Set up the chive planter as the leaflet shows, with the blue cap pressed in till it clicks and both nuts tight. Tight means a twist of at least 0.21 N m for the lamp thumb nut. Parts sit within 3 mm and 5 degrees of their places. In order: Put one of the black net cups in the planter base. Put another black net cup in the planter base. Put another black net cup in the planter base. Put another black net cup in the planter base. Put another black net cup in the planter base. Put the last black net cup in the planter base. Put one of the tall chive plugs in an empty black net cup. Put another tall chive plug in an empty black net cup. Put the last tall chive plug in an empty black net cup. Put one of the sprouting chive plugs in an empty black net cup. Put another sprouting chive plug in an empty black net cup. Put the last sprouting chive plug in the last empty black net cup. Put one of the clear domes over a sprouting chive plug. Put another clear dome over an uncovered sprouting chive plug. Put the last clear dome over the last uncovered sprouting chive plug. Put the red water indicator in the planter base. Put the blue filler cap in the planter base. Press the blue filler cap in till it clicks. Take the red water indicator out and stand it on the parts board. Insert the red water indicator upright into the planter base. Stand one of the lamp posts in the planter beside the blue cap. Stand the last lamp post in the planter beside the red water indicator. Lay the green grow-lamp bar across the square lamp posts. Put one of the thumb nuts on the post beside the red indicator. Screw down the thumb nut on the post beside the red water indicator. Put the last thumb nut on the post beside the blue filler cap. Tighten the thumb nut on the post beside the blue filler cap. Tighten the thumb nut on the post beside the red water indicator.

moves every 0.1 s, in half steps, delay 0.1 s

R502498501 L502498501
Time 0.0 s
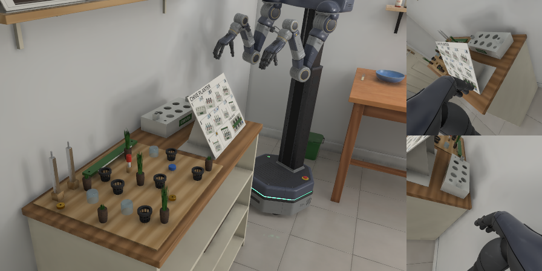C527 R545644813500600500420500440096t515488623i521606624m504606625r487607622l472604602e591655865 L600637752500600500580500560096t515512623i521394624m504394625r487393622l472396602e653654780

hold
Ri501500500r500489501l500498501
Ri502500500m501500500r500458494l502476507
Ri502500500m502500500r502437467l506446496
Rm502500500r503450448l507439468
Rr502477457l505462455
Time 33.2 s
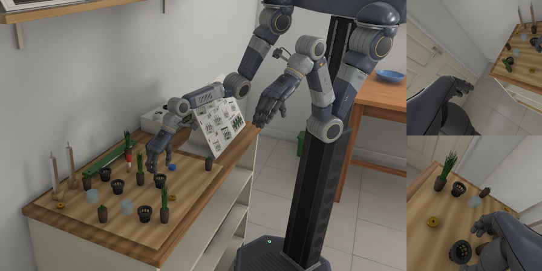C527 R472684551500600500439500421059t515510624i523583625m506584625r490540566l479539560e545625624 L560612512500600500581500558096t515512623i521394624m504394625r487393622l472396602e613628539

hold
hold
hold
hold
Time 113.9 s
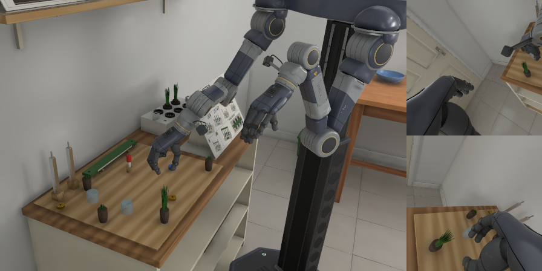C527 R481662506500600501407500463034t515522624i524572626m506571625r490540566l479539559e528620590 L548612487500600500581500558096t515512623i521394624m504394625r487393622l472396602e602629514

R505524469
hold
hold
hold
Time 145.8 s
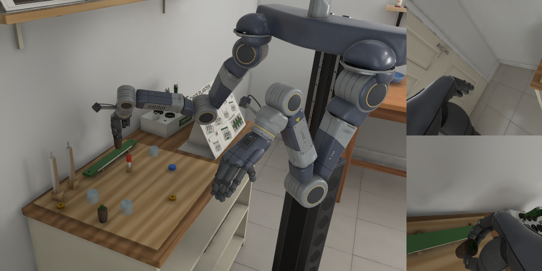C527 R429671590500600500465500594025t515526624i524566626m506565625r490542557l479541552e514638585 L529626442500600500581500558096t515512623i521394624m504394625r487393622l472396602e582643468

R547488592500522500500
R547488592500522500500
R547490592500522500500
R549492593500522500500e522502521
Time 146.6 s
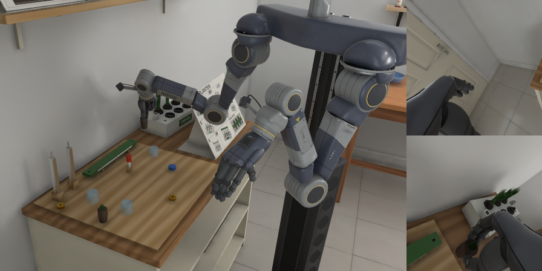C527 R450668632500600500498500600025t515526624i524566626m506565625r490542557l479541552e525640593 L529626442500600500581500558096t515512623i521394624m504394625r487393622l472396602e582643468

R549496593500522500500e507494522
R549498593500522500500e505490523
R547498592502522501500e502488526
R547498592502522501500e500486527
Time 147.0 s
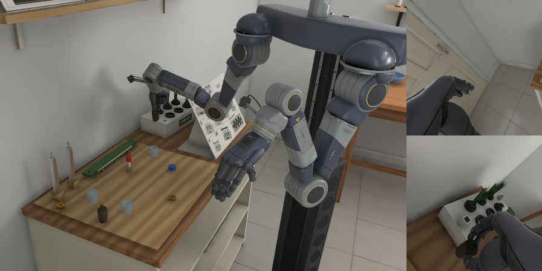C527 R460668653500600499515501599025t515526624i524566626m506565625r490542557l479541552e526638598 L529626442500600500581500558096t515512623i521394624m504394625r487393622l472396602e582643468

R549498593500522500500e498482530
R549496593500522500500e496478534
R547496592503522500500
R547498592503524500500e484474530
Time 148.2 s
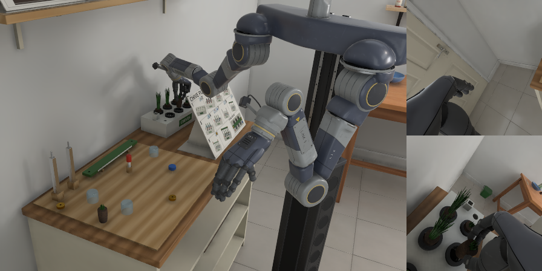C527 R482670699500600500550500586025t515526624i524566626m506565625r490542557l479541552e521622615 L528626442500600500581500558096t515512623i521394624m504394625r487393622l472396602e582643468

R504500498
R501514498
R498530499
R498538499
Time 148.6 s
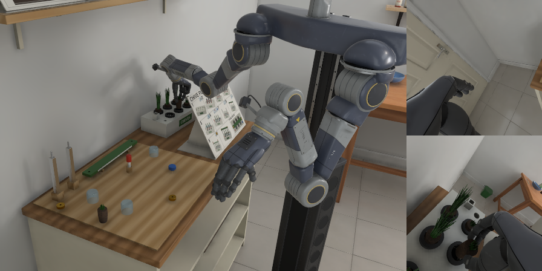C527 R481674698500600500550501586025t515526624i524566626m506565625r490542557l479541552e520622615 L529626442500600500581500558096t515512623i521394624m504394625r487393622l472396602e582643468

R501538498
R502534497
R504526498
R503514500
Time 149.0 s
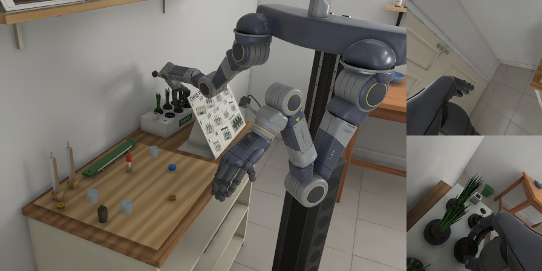C527 R481682698500600500550500586025t515526624i524566626m506565625r490542557l479541552e519622615 L528626442500600500581500558096t515512623i521394624m504394625r487393622l472396602e582643468

hold
hold
hold
hold
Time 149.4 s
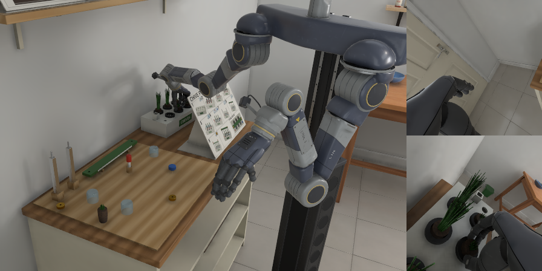C527 R481682698500600500550500586025t515526624i524566626m506565625r490542557l479541552e519622615 L529626442500600500581500558096t515512623i521394624m504394625r487393622l472396602e582643468

hold
R504498498
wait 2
Rt502508498i499494498m500497499r500501499
hold
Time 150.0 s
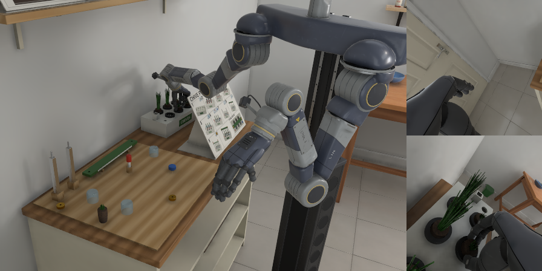C527 R481682698500600500550500586025t515526624i524566626m506565625r490542557l479541552e519622615 L529626442500600500581500558096t515512623i521394624m504394625r487393622l472396602e582643468

Rt501506499i499496499m500498499r500501500
R503496500t500502500i500499500m500499500r500499500
Rt499499500i500501500m500501500
R503494500t500498500i500502500m500502500
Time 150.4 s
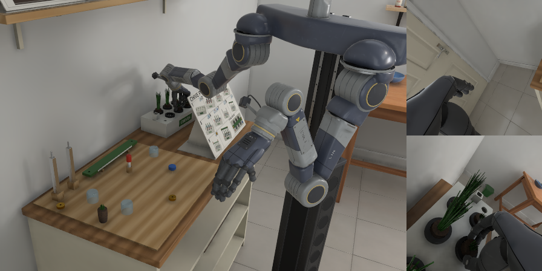C527 R481682698500600500550500586027t515525625i524567626m506565626r490542557l479541552e519622615 L529626442500600500581500558096t515512623i521394624m504394625r487393622l472396602e582643468

R503490500t500497500i500504500m500504500
R504474498t500496500i500505500m500505500
R503456495t500496500i500507500m500507500r500500503l500498502
R498444479500492500500i500504500r500499504l500498505
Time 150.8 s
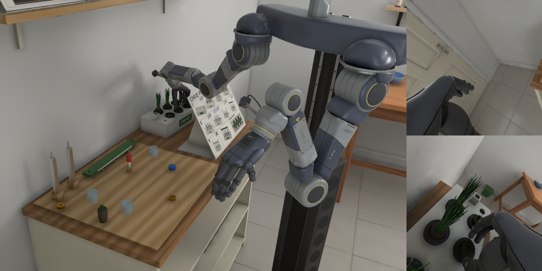C527 R481677698500600500550500586036t515521624i524572626m506571625r490541557l479541552e520623614 L528626442500600500581500558096t515512623i521394624m504394625r487393622l472396602e582643468

R491442454500484500500r499501505l500499505
R485452428500480500500r500499505l501500503
R480460410500478500500r500499505l501500502e513548448
R479468402498476499500l500500502
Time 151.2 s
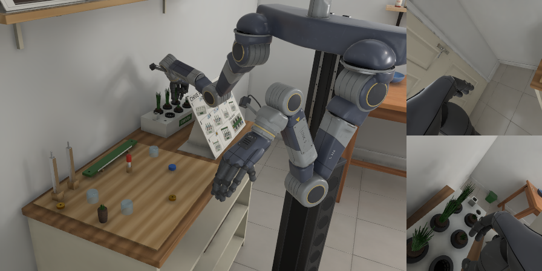C527 R477666683499600501537500593040t515519624i524574626m506574625r490540564l479539557e524633606 L529626442500600500581500558096t515512623i521394624m504394625r487393622l472396602e582643468

R477474401498476499500l500500502
R476480399500476500500
R477482398500476500500
R477484398498476499500
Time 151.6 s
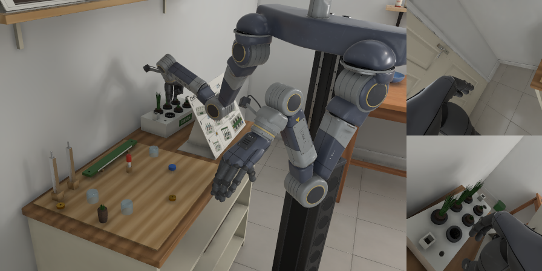C527 R472661661499600501520499598040t515519624i524574626m506574625r490540566l479539559e528640595 L528626442500600500581500558096t515512623i521394624m504394625r487393622l472396602e582643468

R475488397498476499500
R476490395498476499500
R476492395498476499500e515512472
R477494398500476500500e515510476
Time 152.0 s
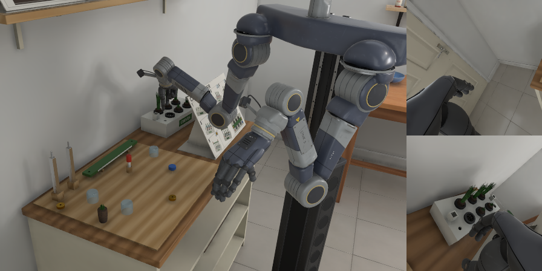C527 R466659638500600501501499600040t515519624i524574626m506574625r490540566l479539559e531644586 L528626442500600500581500558096t515512623i521394624m504394625r487393622l472396602e582643468

R477494398499476502500
R477494398497476500500
R477496398498476499500
R477498398500476500500
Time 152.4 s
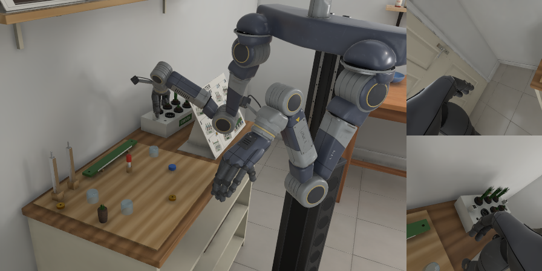C527 R460658615500600500483500599040t515519624i524574626m506574625r490540566l479539559e533646581 L529626442500600500581500558096t515512623i521394624m504394625r487393622l472396602e582643468

R477500398500476500500
R477502398498476499500
R476500399497476500500
R476502399499476502500e482496497
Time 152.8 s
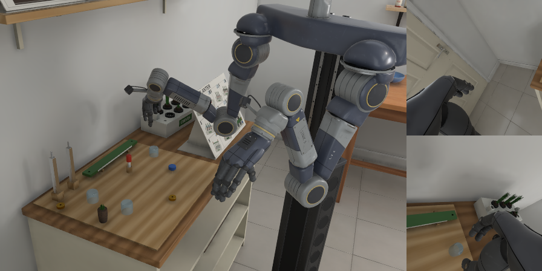C527 R454658593500600500465500594040t515519624i524574626m506574625r490540566l479539559e531646578 L529626442500600500581500558096t515512623i521394624m504394625r487393622l472396602e582643468

R477504398500476500500e478494499
R478506399500476500500e472494495
R477506398499476502500e469492492
R476506399499476502500
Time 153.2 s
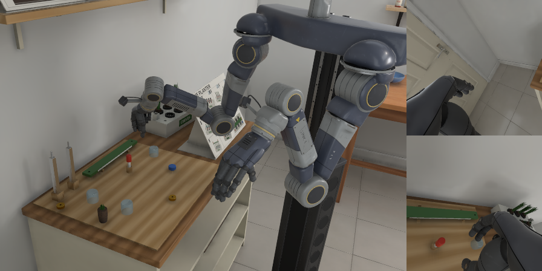C527 R449660570500600501448499586040t515519624i524574626m506574625r490540566l479539559e526645577 L529626442500600500581500558096t515512623i521394624m504394625r487393622l472396602e582643468

R476508399498476499500
R478510399498476499500
R478512399499476502500
R477514401499476502500
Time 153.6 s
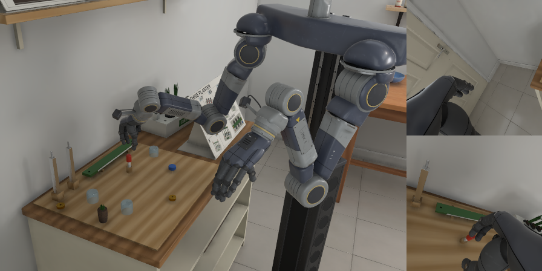C527 R443662547500600501433499575040t515519624i524574626m506574625r490540566l479539559e517642573 L529626442500600500581500558096t515512623i521394624m504394625r487393622l472396602e582643468

R477514401500476500500
R477518401499476502500e454478472
R477520401497476500500
R476524402497476500500
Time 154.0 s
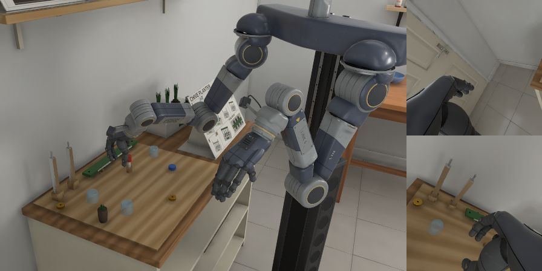C527 R437667524500600501421500561040t515519624i524574626m506574625r490540566l479539559e507637566 L529627442500600500581500558096t515512623i521394624m504394625r487393622l472396602e582643468

R478528403499476502500
R478534406500476500500
R481542413500476500500
R484552432499480502500
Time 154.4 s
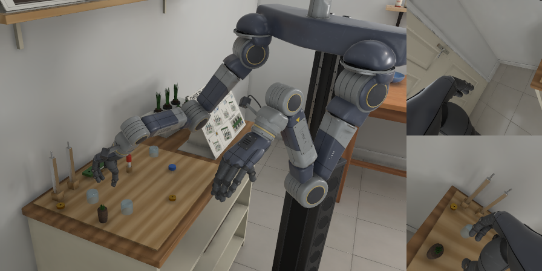C527 R432675503500600501411500546040t515519624i524574626m506574625r490540566l479539559e501632556 L529626442500600500581500558096t515512623i521394624m504394625r487393622l472396602e582643468

R491554454497482500500
R496532478
R501510496499496502500
hold
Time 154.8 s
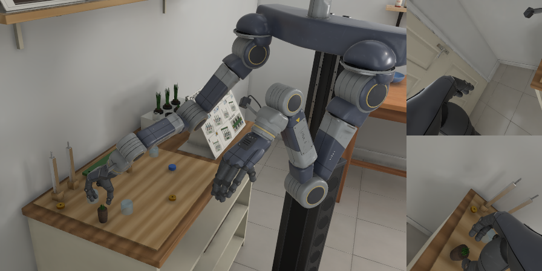C527 R430682497500600500408500538040t515519624i524574626m506574625r490540566l479539559e500631552 L529627442500600500581500558096t515512623i521394624m504394625r487393622l472396602e582643468

hold
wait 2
R500498503
hold
hold
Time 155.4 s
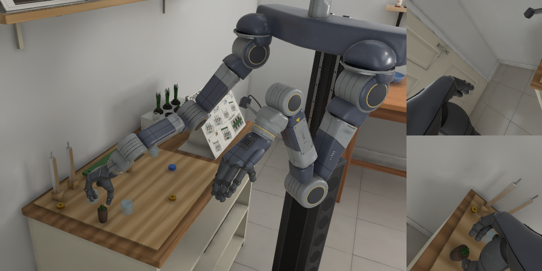C527 R430682497500600500407500538040t515519624i524574626m506574625r490540566l479539559e500631552 L529627442500600500581500558096t515512623i521394624m504394625r487393622l472396602e582643468

hold
R502520504
R503542507
R504548505
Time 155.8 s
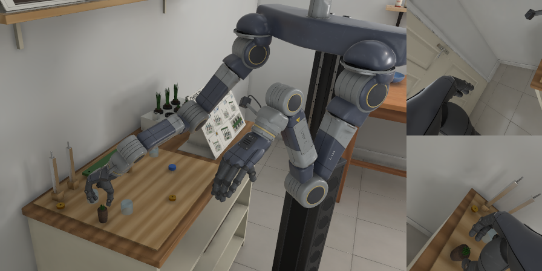C527 R430687498500600500407500538040t515519624i524574626m506574625r490540566l479539559e501632552 L529626442500600500581500558096t515512623i521394624m504394625r487393622l472396602e582643468

R503538502
R503522502
hold
hold
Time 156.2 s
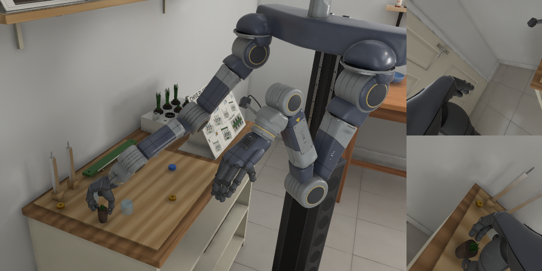C527 R430693498500600500407500538040t515519624i524574626m506574625r490540566l479539559e502632552 L529626442500600500581500558096t515512623i521394624m504394625r487393622l472396602e582643468

hold
Rt500505500i500494500m500495500
R502498501
Rt500505500i500493500m500495500
Rt500504500i500493500m500495500
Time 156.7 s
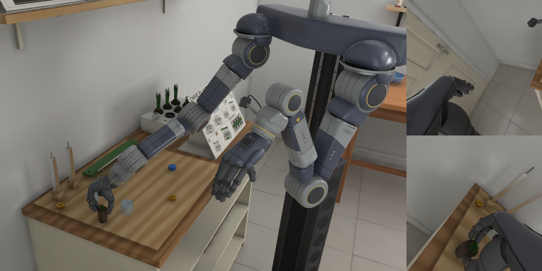C527 R430693498500600500407500538030t515524624i524568626m506569625r490540566l479539559e502632552 L529627442500600500581500558096t515512623i521394624m504394625r487393622l472396602e582643468

Rt500504500i500493500m500495500
Rt500499500i500498500m500495500
Rm500494500
Rt501504499i499495499m500499499
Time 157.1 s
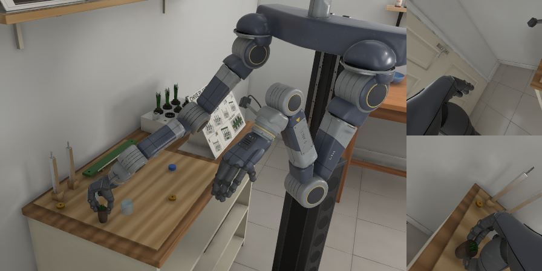C527 R430693498500600500407500538027t515523625i524565626m506564626r490540566l479539559e502632552 L529626442500600500581500558096t515512623i521394624m504394625r487393622l472396602e582643468

Rt501511498i499493498m500499498r500500499l500500499
Rt500510499i499494499m500500499r500500497l500500497
R502492501i499495499
R502478501m500498500r500500497e492494504
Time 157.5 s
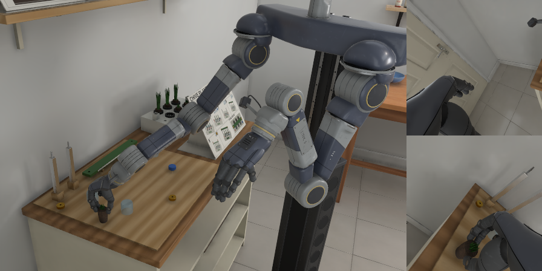C527 R430692498500600500407500538025t514525625i524565626m506565625r490540563l478539557e502632552 L529627442500600500581500558096t515512623i521394624m504394625r487393622l472396602e582643468

R502460511500506500500t502508498i499494498m500497499r500500497l501501498e492496511
R502446531500514500500e496500517
R504442557500522500500r500501498l501501498e502504526
R505446579500526500500t501509498i499493498r500501498l500501498e509510536
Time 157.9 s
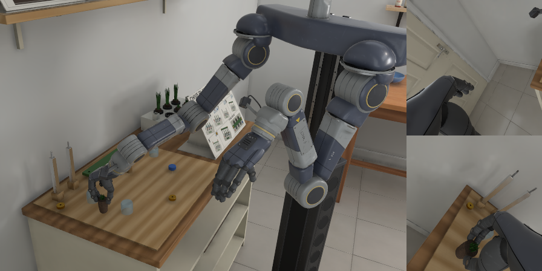C527 R430682505500600500412500547025t515525625i524564626m506564625r490540560l479540554e502633556 L529626441500600500581500558096t515512623i521394624m504394625r487393622l472396602e582643468

R505456594500528500500t501510498m500497499r500501498e513514541
R504464601500528500500r500501498l500501498
R505470604500528500500
R506474605501530498500r499501498
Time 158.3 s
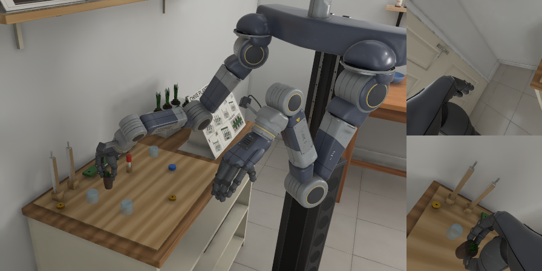C527 R431674526499600499424500565025t514525625i524564626m506564625r490542558l479542552e506637566 L529626442500600500581500558096t515512623i521394624m504394625r487393622l472396602e582643468

R508476606501530498500
R510478607500528500500
R511482606500528500500
R511484606503530500500e514504529
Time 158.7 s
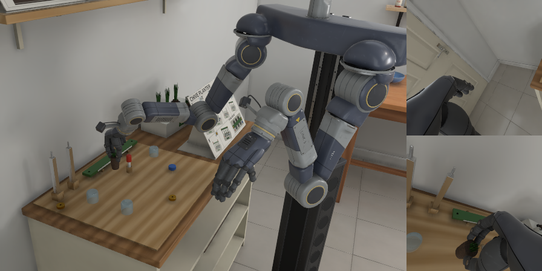C527 R432669550499600499440500580025t514525625i524564626m506564625r490542557l478542552e512640572 L529626442500600500581500558096t515512623i521394624m504394625r487393622l472396602e582643468

R514486605503530500500e514502529
R515486606500528500500
R518486606500528500500
R521488605501530498500
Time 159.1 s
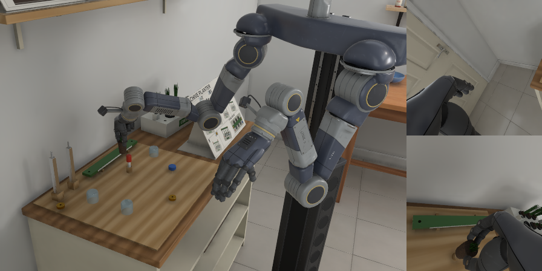C527 R435666574500600499459500591025t514525625i524564626m506564625r490542557l478542552e516641578 L529626442500600500581500558096t515512623i521394624m504394625r487393622l472396602e582643468

R522490604500530500500
R522490604502528501500
R526492605502528501500
R529494604500528500500e507496525
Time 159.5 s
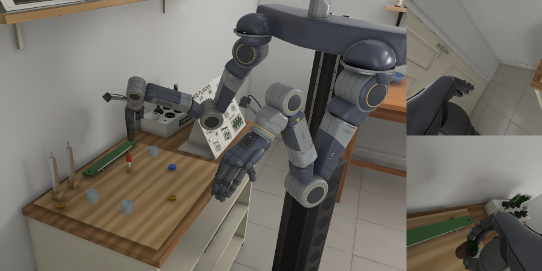C527 R440664597499600500481500598025t514525625i524564626m506564625r490542557l478542552e519641582 L529626442500600500581500558096t515512623i521394624m504394625r487393622l472396602e582643468

R530494602500528500500e505494528
R533494602503530500500
R534496600503530500500
R536496601500528500500
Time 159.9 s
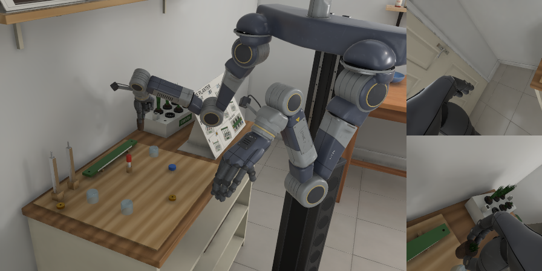C527 R447664620500600500503500600025t514525625i524564626m506564625r490542557l478542552e520640587 L529626442500600500581500558096t515512623i521394624m504394625r487393622l472396602e582643468

R539496601500528500500
R540498599500530500500
R543498599502530501500e499486533
R543498599502528501500
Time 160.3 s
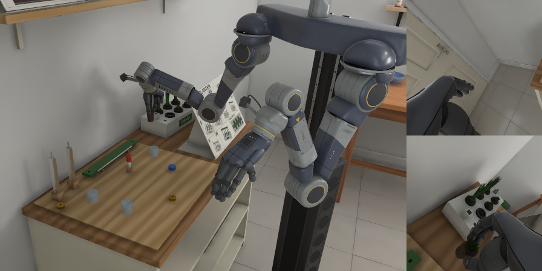C527 R455664643500600499526501597025t514525625i524564626m506564625r490542557l478542552e520637593 L528626442500600500581500558096t515512623i521394624m504394625r487393622l472396602e582643468

R543500599500528500500
R546502598500528500500
R547504597502528501500
R546510594503528500500
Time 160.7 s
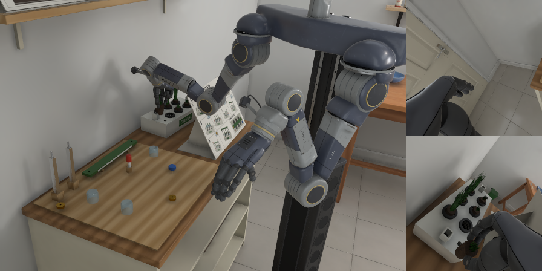C527 R465665665499600499546501589025t514525625i524564626m506564625r490542557l478542552e518633601 L528626442500600500581500558096t515512623i521394624m504394625r487393622l472396602e582643468

R542518586501528498500t503510498r500501499
R537524573500524500500
R527522548502516501500
R513510519
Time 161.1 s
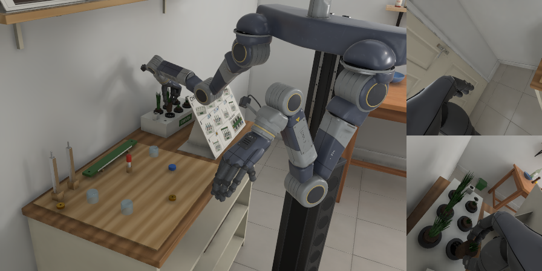C527 R472670681500600499561501579025t516525625i524564626m506564625r490543556l478542552e515626608 L528626442500600500581500558096t515512623i521394624m504394625r487393622l472396602e582643468

R503500502502502501500
hold
hold
R501514498t500510498
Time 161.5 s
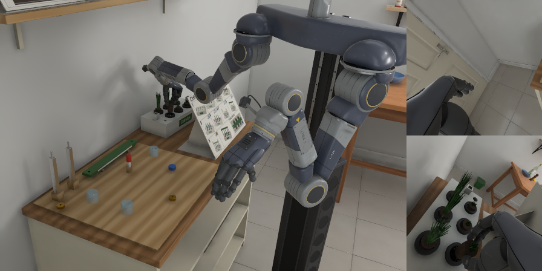C527 R472670682499600500562501579025t516525625i524564626m506564625r490543556l478542552e515626608 L529627442500600500581500558096t515512623i521394624m504394625r487393622l472396602e582643468

R500532500
R500540500
R501538498
R502534497
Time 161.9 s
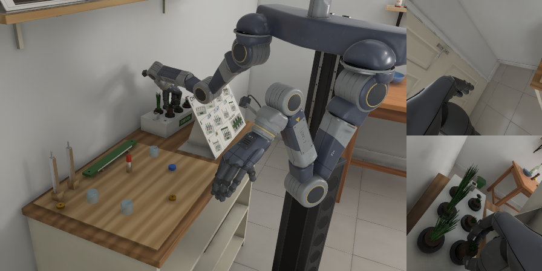C527 R472678682500600500562500579025t515525625i524564626m506564625r490543556l478542552e515626607 L528626442500600500581500558096t515512623i521394624m504394625r487393622l472396602e582643468

R503526500
R503514500
hold
hold
